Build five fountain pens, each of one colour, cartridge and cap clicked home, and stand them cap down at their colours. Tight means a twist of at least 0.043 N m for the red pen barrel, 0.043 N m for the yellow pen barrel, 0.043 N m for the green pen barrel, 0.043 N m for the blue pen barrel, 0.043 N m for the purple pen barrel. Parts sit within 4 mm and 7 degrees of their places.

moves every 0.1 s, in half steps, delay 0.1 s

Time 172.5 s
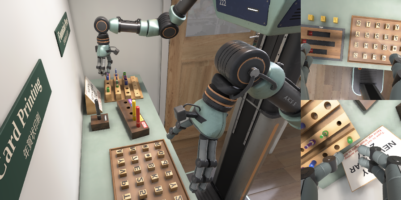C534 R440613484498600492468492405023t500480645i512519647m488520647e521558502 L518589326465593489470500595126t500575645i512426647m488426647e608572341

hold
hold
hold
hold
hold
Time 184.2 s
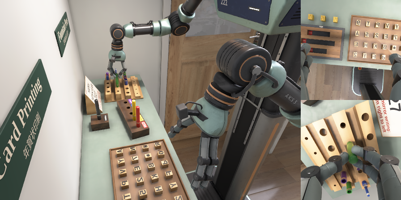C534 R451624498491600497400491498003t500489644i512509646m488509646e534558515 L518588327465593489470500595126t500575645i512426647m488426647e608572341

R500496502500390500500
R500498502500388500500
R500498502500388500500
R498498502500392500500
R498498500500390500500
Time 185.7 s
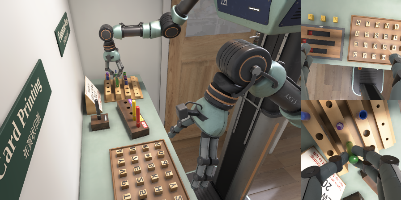C534 R449624497510599502599490487003t500489644i512509646m488509646e523558504 L518588327465593489470500595126t500575645i512426647m488426647e608572341

hold
hold
hold
R502506500500510500500
R504506503500548500500
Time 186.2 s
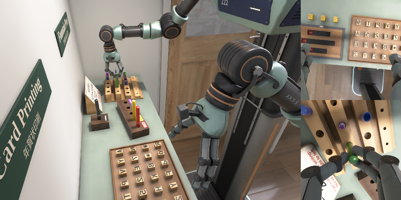C534 R449625498509600503599491492002t500489644i512509646m488509646e523559503 L518588327465593489470500595126t500575645i512426647m488426647e608572341

R505506505498592500500
R505506507498616500500
R505506507500622500500
R507506505500622498500
R510506503500618498500
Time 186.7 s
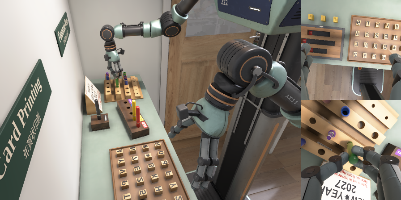C534 R449625498508600495568491427002t500489644i512509646m488509646e523557507 L518588327465593489470500595126t500575645i512426647m488426647e608572341

R510506503500618500500
R510506501500618500500
R510506501500616500500
R508506499500614500500
R508506499500616500500
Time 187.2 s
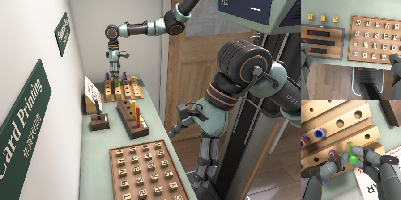C534 R451625498500600491474491404002t500489644i512509646m488509646e529557512 L518588327465593489470500595126t500575645i512426647m488426647e608572341

R508508499500612498500
R506506499500610500500
R507506497500612500500
R507508497500614500500
R505508497500618500500
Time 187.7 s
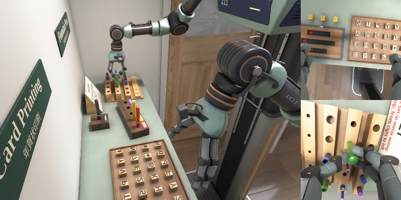C534 R451625498492600495405491469002t500489644i512509646m488509646e533558514 L518588327465593489470500595126t500575645i512426647m488426647e608572341

R505506497500618500500
R503506496500618500500
R503508496500622500500
R500508498500622500500
R500506498500624500500
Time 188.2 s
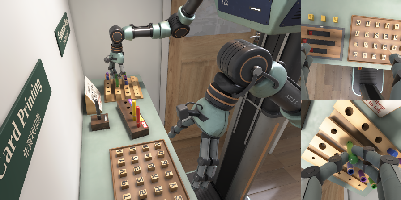C534 R451625497491600505425491565002t500489644i512509646m488509646e534560510 L518588327465593489470500595126t500575645i512426647m488426647e608572341

R500508498500630500500
R498508500500628500500
R498508502500628500500
R500508502500630500500
R499508504500630500500
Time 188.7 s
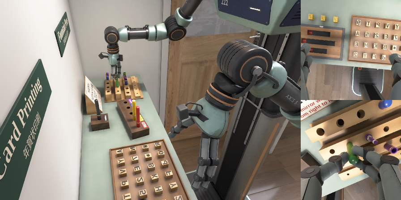C534 R450625497500599510524490597002t500489644i512509646m488509646e528561504 L518588327465593489470500595126t500575645i512426647m488426647e608572341

R499508504500630500500
R501504504500610500500
R502494502500564500500
R504488501500504500500
R504490499500440500500
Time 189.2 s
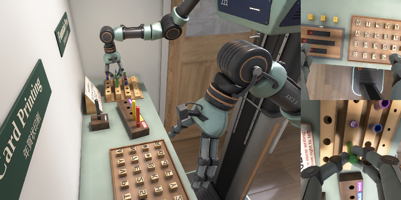C534 R449625497508599506592490538002t500489644i512509646m488509646e524560502 L518588327465593489470500595126t500575645i512426647m488426647e608572341

R507494497500396500500
R507496495500378500500
R509496497500376500500
R506498499500376500500
R506500501500374500500
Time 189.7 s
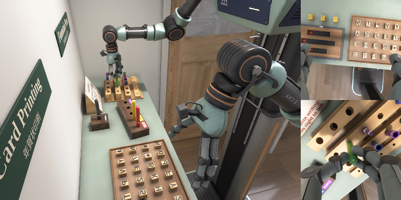C534 R450624496501599510535490593002t500489644i512509646m488509646e528561504 L518588327465593489470500595126t500575645i512426647m488426647e608572341

R506498501498374500500
R508498503498376500500
R505498505500376500500
R506498503500382500500
R504496503500384500500
